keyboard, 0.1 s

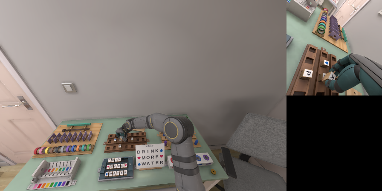R -165 652 442, 2 100 0, -89 2 45, 17, tips 13 24 104, 18 53 105, 3 54 105. Base. Camera 724, 0 53 85, 100 0 0

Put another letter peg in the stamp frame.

> d3 s11 q8 x15
